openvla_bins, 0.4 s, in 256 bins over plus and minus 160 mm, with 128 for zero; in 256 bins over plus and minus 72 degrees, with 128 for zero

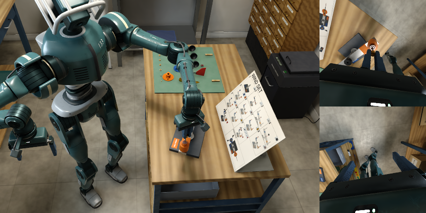R -439 171 1017, -4 68 73, -98 11 -16, 110. L 112 117 1184, -3 68 73, -92 27 -30, 12. Base. Camera 1182, 4 -67 -74

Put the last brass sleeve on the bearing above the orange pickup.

128 128 128 128 128 128 255 126 130 134 128 128 128 1 128 128 128
